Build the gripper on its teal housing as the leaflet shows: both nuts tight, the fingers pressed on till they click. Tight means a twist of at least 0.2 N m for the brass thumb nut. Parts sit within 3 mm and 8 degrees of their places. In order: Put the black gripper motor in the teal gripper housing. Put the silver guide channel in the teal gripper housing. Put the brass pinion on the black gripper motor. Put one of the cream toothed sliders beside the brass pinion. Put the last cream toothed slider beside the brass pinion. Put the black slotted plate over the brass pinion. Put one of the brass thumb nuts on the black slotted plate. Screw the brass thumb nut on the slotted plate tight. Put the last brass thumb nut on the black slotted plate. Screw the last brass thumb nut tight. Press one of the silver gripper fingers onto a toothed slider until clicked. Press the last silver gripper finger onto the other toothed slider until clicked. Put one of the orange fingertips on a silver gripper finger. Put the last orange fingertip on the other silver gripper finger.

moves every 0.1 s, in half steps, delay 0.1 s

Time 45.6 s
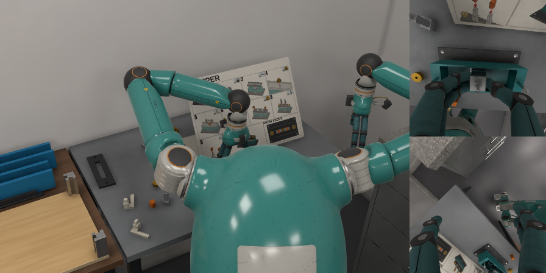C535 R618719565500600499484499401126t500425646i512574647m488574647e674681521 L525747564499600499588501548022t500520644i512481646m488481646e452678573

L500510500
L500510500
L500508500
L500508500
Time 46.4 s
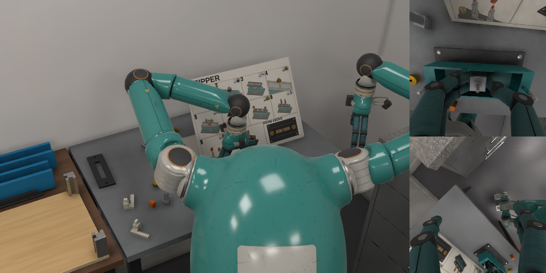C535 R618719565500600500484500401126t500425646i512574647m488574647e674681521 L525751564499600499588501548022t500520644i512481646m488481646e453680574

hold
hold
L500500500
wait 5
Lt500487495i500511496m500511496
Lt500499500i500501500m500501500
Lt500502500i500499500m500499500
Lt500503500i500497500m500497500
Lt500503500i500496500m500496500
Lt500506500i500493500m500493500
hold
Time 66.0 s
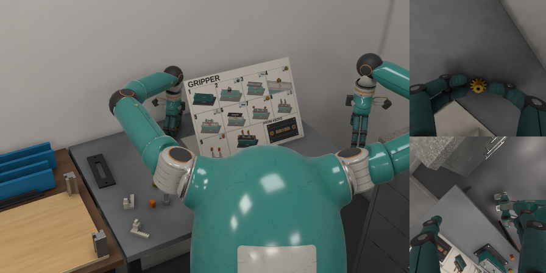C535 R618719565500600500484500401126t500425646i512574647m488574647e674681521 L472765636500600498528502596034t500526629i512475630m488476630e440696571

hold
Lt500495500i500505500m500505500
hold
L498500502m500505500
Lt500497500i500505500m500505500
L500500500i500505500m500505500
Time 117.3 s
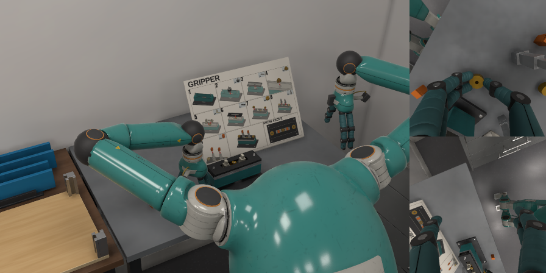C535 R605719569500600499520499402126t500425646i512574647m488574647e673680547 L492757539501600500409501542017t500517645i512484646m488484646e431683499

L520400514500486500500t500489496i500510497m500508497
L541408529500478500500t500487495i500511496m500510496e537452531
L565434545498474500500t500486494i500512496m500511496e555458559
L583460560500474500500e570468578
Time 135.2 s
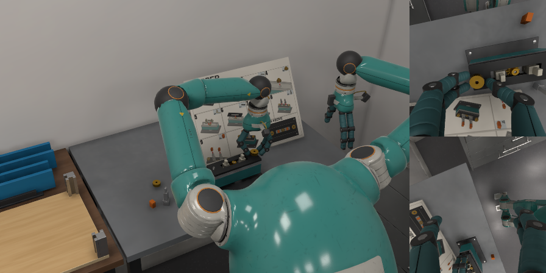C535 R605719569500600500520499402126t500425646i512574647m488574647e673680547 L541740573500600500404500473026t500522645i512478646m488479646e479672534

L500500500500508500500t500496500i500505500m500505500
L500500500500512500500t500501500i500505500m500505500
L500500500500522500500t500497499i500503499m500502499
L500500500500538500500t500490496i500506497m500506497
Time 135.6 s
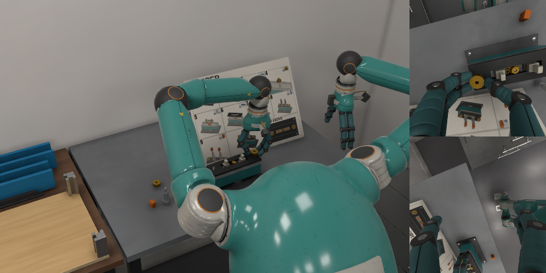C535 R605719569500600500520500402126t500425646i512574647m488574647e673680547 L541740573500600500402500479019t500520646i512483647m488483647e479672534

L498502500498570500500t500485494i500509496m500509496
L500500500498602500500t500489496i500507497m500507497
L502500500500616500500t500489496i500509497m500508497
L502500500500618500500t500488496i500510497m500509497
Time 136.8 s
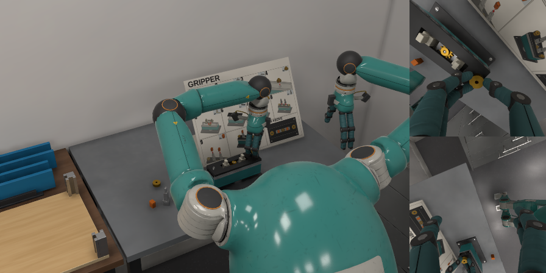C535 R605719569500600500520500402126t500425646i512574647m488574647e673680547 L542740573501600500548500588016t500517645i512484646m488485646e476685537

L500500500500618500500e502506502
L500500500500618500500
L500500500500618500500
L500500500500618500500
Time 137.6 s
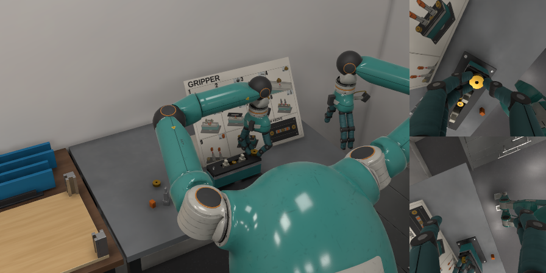C535 R605719569500600500520500402126t500425646i512574647m488574647e673681547 L542740573500600500576500435016t500517645i512484646m488485646e476690538

L500500502500618500500
L500500502498618500500
L502500502498618500500
L502500500500618500500
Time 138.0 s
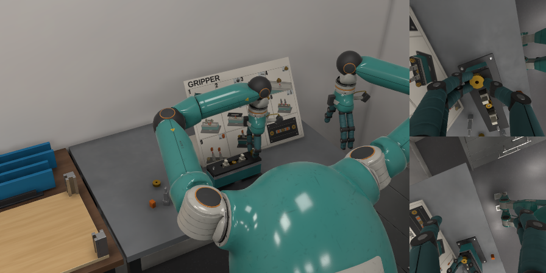C535 R605719569500600500520500402126t500425646i512574647m488574647e673681547 L541740573500600500497500400016t500518645i512484646m488485646e476693539

L502500500500618500500
L502500500498610500500
L502500500498570500500
hold
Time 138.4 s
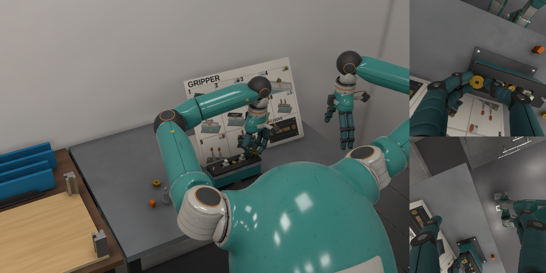C535 R605719569500600500520499402126t500425646i512574647m488574647e673681547 L541740573499600500422500437016t500518645i512484646m488485646e476695539

L502500500500504500500
hold
hold
L502498498500496500500t500489496i500509497m500507498
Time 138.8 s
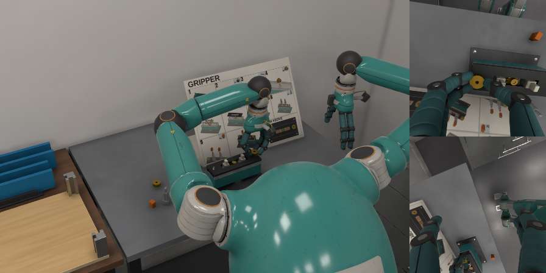C535 R605719569500600500520499402126t500425646i512574647m488574647e673681547 L541740573499600500416499446016t500518645i512484646m488485646e476695539

L502498498500494500500t500496499i500503499m500502499
L502498500500492500500t500501500i500499500m500499500
L502498500500484500500t500502500i500498500m500498500
L502496498500448500500t500503500i500497500m500497500e498490498
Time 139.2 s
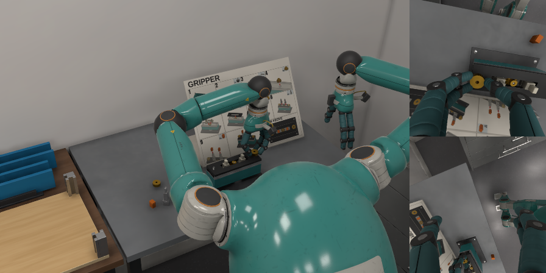C535 R605719569500600499520499402126t500425646i512574647m488574647e673681547 L541740573499600500419499442019t500520645i512483646m488484646e477695539

L502494498502410500500i500497500
L500496500502392500500
L498498500500388500500t500500499i500498500m500498500
L498500500500386500500m500498500
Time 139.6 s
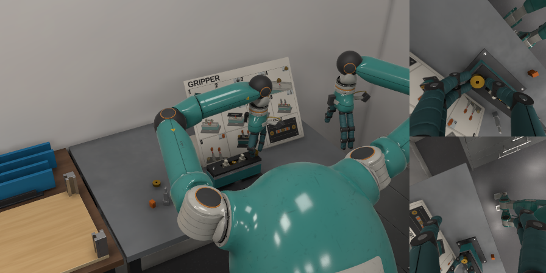C535 R605719569500600500520500402126t500425646i512574647m488574647e673681548 L542739573500600500472500404024t500522645i512480646m488481646e477693539

L500500500502386500500t500501500i500499500m500498500
L502500500502388500500i500499500m500498500e498482496
L502500502500388500500
L500500502500388500500i500499500
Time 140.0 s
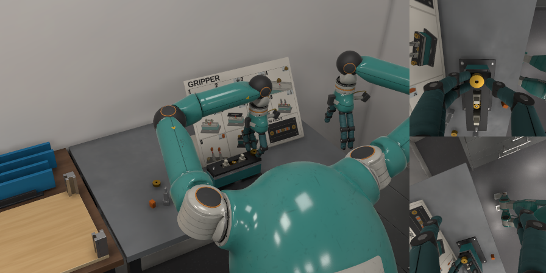C535 R605719569500600500520500402126t500425646i512574647m488574647e673681547 L542739573500600500554500416026t500522645i512479646m488479646e476691538

L500502500500388500500
L500498500502388500500
L500500502502388500500
L500500502502388500500
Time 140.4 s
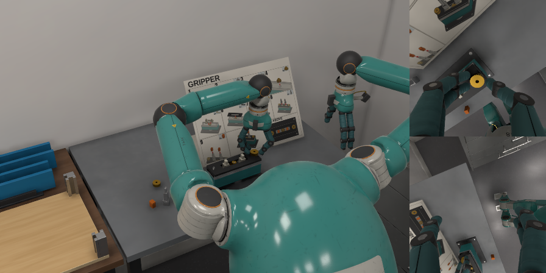C535 R605719569500600499520499402126t500425646i512574647m488574647e673680547 L542739573500600500599500484027t500523645i512478647m488479646e477688538

L500500502500388500500
L500500500500388500500e502480496
L500500500500386500500
L500500500502388500500
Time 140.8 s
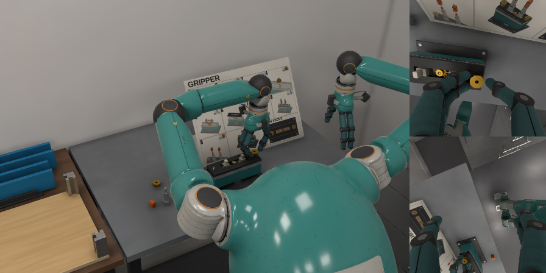C535 R605719569500600499520499402126t500425646i512574647m488574647e673680547 L542739573500600500577500564027t500523645i512478647m488479646e477685537

L498500502502388500500
L498500500500388500500
L498498500500388500500
L498500500500388500500
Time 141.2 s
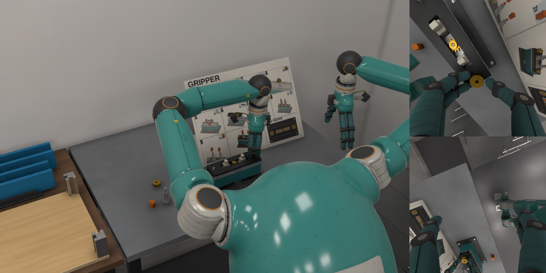C535 R605719569500600500520500402126t500425646i512574647m488574647e673681547 L541739573500600500503500600027t500523645i512478647m488479646e477682537

L500500500502386500500
L500500500502388500500
L500500498500388500500e506476494
L498500498500388500500
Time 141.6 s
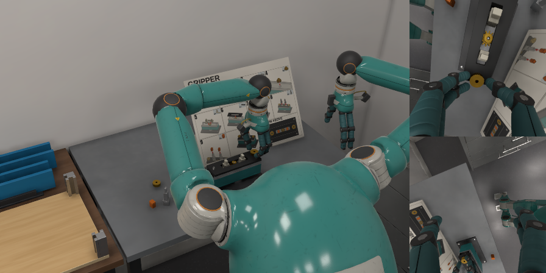C535 R605719569500600500520499402126t500425646i512574647m488574647e673681547 L541739573500600500427500569027t500523645i512478647m488479646e477679536

L498500500500388500500
L500504500500388500500
L500506500502396500500
L500504498502434500500
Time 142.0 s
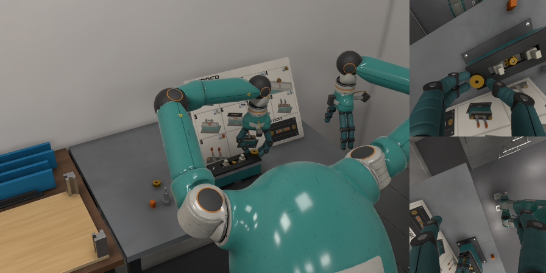C535 R605719569500600499520499402126t500425646i512574647m488574647e673681547 L541740573500600500400500492027t500523645i512478647m488479646e478674534

hold
hold
hold
L500502500498502500500t500496500i500505500m500504500
L500500500500506500500
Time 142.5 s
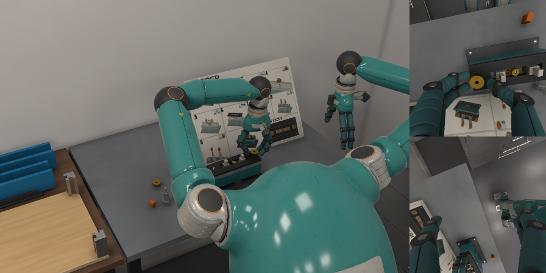C535 R605719569500600499520499402126t500425646i512574647m488574647e673681547 L541740573500600501404500473027t500523645i512478647m488479646e478673534

L500500500500508500500t500496500m500504500
L500500500500512500500t500496500i500505500m500504500
L500500500500522500500t500501500i500501500m500504500
L500500500500538500500t500498499i500503499m500501499
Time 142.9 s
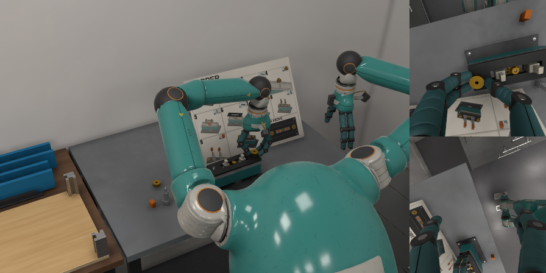C535 R605719569500600500520500402126t500425646i512574647m488574647e673681547 L541740573500600500402500478020t500519645i512482647m488482646e478673534

L500500502498570500500t500491497i500507497m500505498
L500500502498602500500t500488495i500509496m500507497
L500500500500616500500t500488496i500509497
L502500500500618500500m500508497
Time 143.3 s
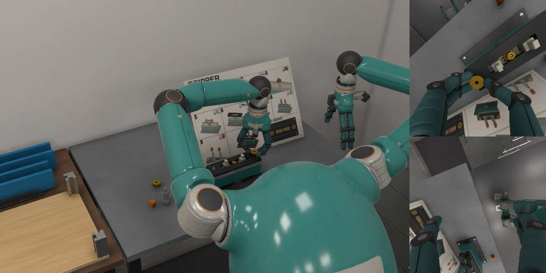C535 R605719569500600500520499402126t500425646i512574647m488574647e673681547 L541740573500600500404500529017t500518645i512483646m488483646e478676535

L502500500500618500500t500488496i500510497m500509497e498514504
L502500500500618500500t500487495i500511496m500510497
L500500500498618500500t500486494i500512496
L502500500498618500500m500510496
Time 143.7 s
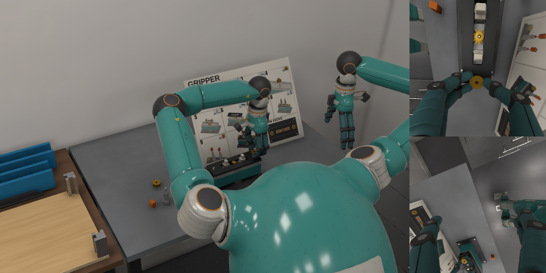C535 R605719569500600500520499402126t500425646i512574647m488574647e673681547 L541740573500600501462500592016t500517645i512484646m488484646e477680536

L502500500500618500500i500511496
L500500500500620500500
L500500500500620500500
L500500500500618500500
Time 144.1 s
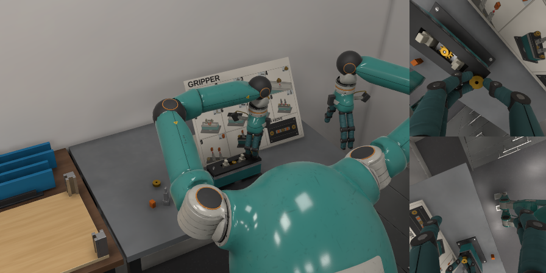C535 R605719569500600500520500402126t500425646i512574647m488574647e673681547 L542740573500600500548500588016t500517645i512484646m488484646e477685537

L500500500500618500500
L500500500500618500500e500508502
L500500500500618500500
L500500500500618500500
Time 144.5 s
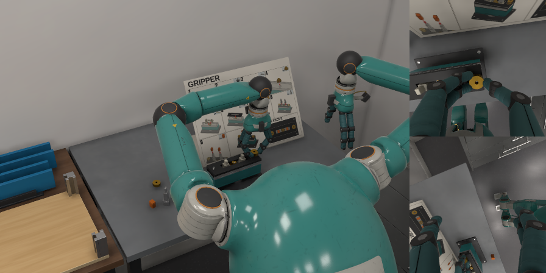C535 R605719569500600500520500402126t500425646i512574647m488574647e673680547 L542740573500600500598500518016t500517645i512484646m488484646e476688538

L498500500498618500500
L498500500498618500500
L500500500500618500500
L500500500500618500500
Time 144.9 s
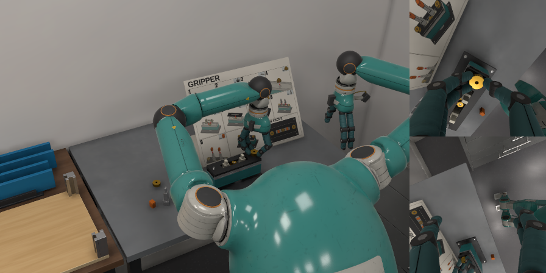C535 R605719569500600499520499402126t500425646i512574647m488574647e673680547 L542741573500600499576500435016t500517645i512484646m488484646e476691538

L500500502500618500500
L500500502500618500500
L500500502498618500500
L500500502498620500500
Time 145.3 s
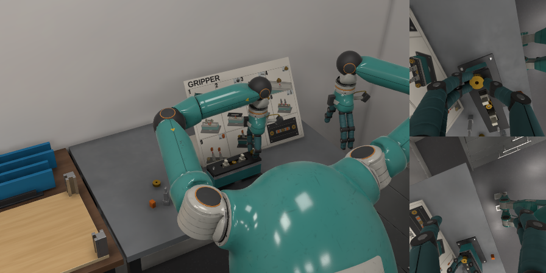C535 R605719569500600500520500402126t500425646i512574647m488574647e673680547 L541741573500600500497500400016t500517645i512484646m488484646e476693539

L500500502500620500500
L500500502500610500500
L502500502500568500500
L502500500500524500500
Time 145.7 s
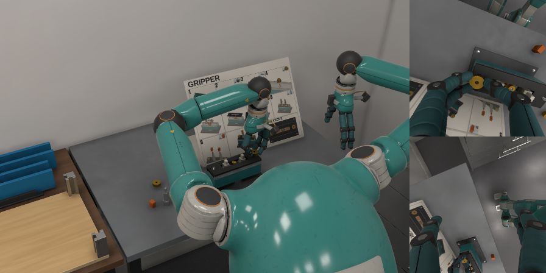C535 R605719569500600500520500402126t500425646i512574647m488574647e673680547 L541741573500600500422500438016t500517645i512484646m488484645e476695539

hold
hold
L502498500500498500500t500493497i500506498m500505498
L502498500500494500500t500499500i500500501m500501500
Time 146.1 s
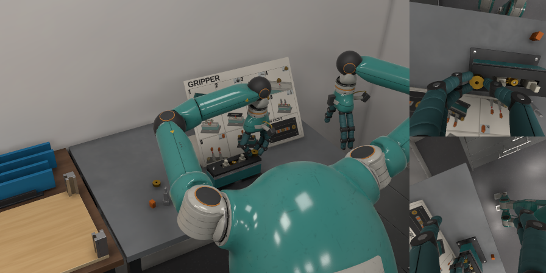C535 R605719569500600500520500402126t500425646i512574647m488574647e673680547 L541741573500600500416500446016t500517645i512484646m488484645e476695539

L502500500500492500500t500501500i500498500m500498500
L500498500500484500500t500502500i500497500m500497500
L500496500500448500500t500502500m500497500e498490498
L500494500500408500500i500498500
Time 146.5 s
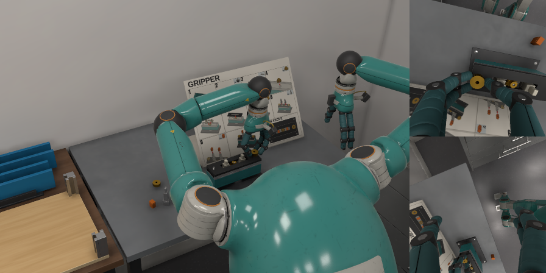C535 R605719569500600500520499402126t500425646i512574647m488574647e673680547 L541740573500600500423500437021t500520645i512482646m488482646e476695539

L502496500500392500500m500499500
L500498500500388500500i500498500
L500500500502388500500m500499500
L500500500502388500500
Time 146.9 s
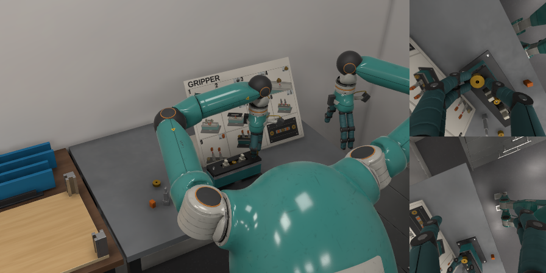C535 R605719569500600500520500402126t500425646i512574647m488574647e673680547 L541740573500600500492500400024t500521645i512480646m488481646e477693539

L502500500500386500500t500501500i500499500m500498501e502482498
L500500500500386500500
L500500502502388500500i500499500
L500500500502388500500t500501500
